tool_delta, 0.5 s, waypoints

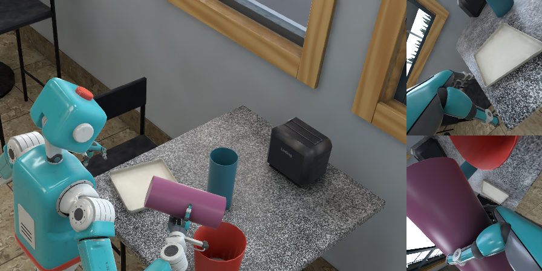R 40 1154 1146, 18 -59 79, -12 78 61, 63, tips 12 -11 80, 14 78 78, 2 77 79, -8 76 77, -19 70 66. L -251 1297 1469, 0 100 0, -75 0 -67, 63, tips 10 8 81, 14 -69 82, 3 -70 83, -8 -70 80, -19 -69 68. Camera 1429, 5 62 78, 100 -7 0

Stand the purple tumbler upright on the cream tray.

R469569527500459448500t498539499i500477505m500486502r501492503l500499500 L500500500
